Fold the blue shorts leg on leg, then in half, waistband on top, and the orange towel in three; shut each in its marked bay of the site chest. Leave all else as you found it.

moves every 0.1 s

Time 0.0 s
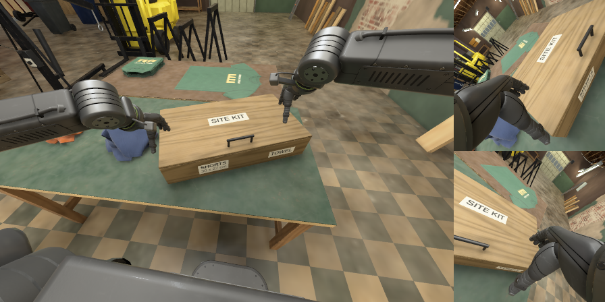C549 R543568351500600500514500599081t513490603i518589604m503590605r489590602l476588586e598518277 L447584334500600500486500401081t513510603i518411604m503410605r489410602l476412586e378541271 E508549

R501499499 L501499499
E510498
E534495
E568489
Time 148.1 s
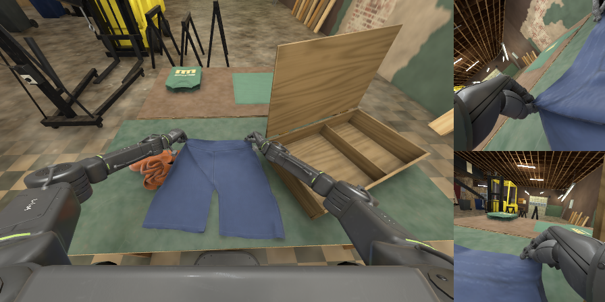C552 R525650383440572535511464593000t514550601i520538604m504531600r492536547l482535543e582602283 L444649383518591538461542418000t514466604i518456606m503458607r490462602l477461592e401584286 E500552

E500516
E500531
E500535
hold
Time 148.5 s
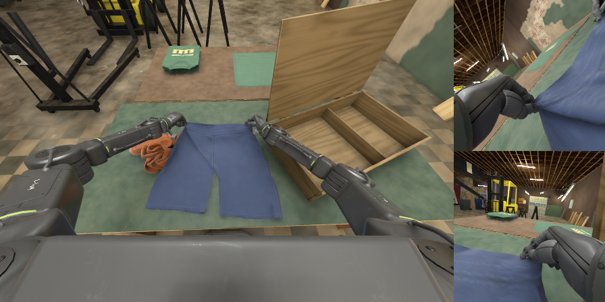C559 R525647384440572535511464593000t514550601i520538604m504531600r492536547l482535543e582600285 L443647384518591538461542418000t514466604i518456606m503458607r490462602l477461592e401582288 E500558

hold
hold
hold
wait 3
R500503501 L501503501
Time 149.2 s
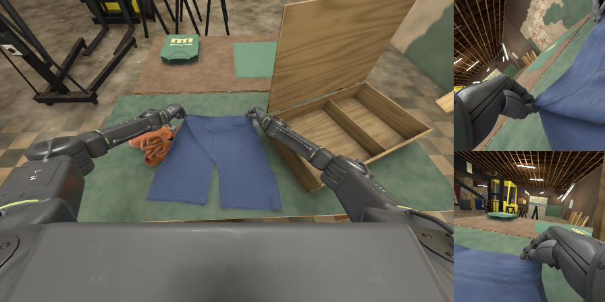C560 R525647385440572535511464593000t514550601i520538604m504531600r492536547l482535543e582600285 L443646385518591538461542418000t514466604i518456606m503458607r490462602l477461592e401581288 E500560

R500507503 L501507503
R500512505 L500513505
R500516507500500499500 L500517507
R500518507499500496500 L500520507497500502500
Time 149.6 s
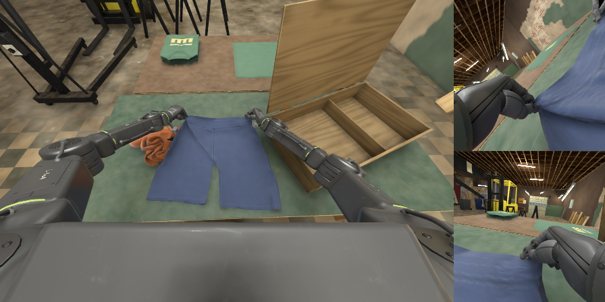C560 R525652387440572535511464593000t514550601i520538604m504531600r492536547l482535543e578601287 L443651387518591538461542418000t514466604i518456606m503458607r490462602l477461592e405584290 E500560

R500519507497501491500 L500521506494499503500
R499519505496501487500 L499521505491499504500
R499519505495502486500 L499520505490499505500
R499516503495501487500 L498517504491500505500
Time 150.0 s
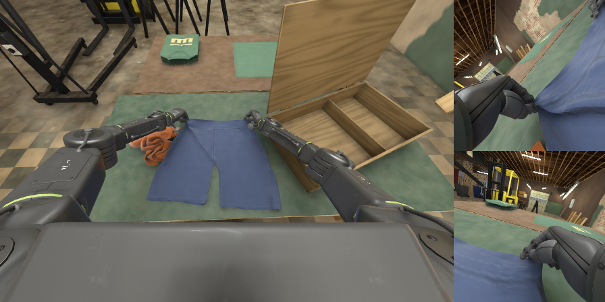C560 R525659389451581532507467594000t514550601i520538604m504531600r492536547l482535543e571599291 L443660389514595528460532414000t514466604i518455606m503458607r490462602l477461592e414583296 E500560

R499512502496501489500 L499511503493500504500
R501506500 L499505501496500503500
L500501499
hold
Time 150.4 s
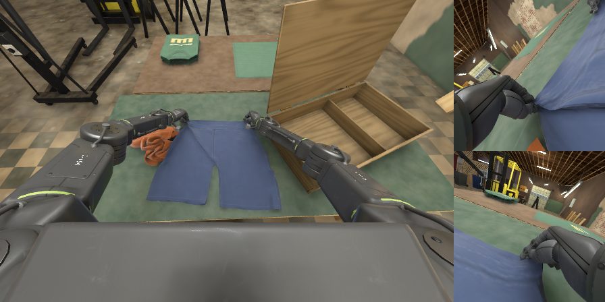C560 R525662390458586530505469595000t514550601i520538604m504531600r492536547l482535543e568597294 L443662390511597524459526413000t514466604i518455606m503458607r490462602l477461592e421582300 E500560

R500499498
hold
Rt506531474i491482489m498488491 L501500498t506457468i497528484r500499500l500499500
Rt503518486i495490494m500498497r500499501l500500501 Lt504468481i498518491m501507494r499493501l497494501
Rt500492500i500509501m501518504r500498506l500499502 Lt500496497i499496499m500490499r498481501l497482502
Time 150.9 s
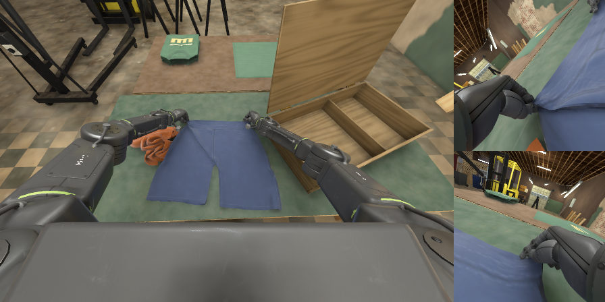C560 R525662390458586530505469595000t514550600i521538604m504531600r492536547l482535543e568597294 L443663390511597524459526413000t514465604i518455606m503458606r489460602l477459592e421582300 E500560

Rt499469504i499525501m501528505r500499505l501498506 Lt499519501i500483500m500476501r499476500l499476500
Rt499465505i500524501m501535506r500499504l500499504 Lt499525501i500480499m501480500r500483500l501482499
Rt498454506i500519502m501538507 Lt499527500i500482498m502483498r502490499l502490499
Rt498449505i500516502m502538506r500500502l500500501 Lt499511499i500492499m501494498r501494499l502494499
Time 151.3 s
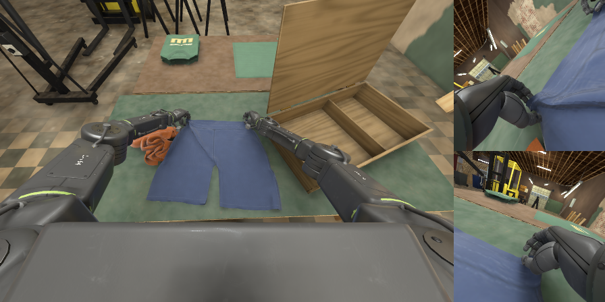C560 R525662390458586530505469595023t514525603i521560605m505560604r492534552l482534548e568597294 L443663390511597524459526413038t513486605i518436605m503436606r489438603l476436592e421582300 E500560

Rt498479500i499505500m501511501r500500502l500500501 L500498498t500502500i500499500m500499500
Rt498492500m500497501r500500503l501499502 Lt500497500m500501500r500498500
Rt498501500m499491500l500500501 Lt500496500i500501500r500501500l500501500
Rt499502500l501499501 Lt500489499i500504500m500502500r500505500l500505500
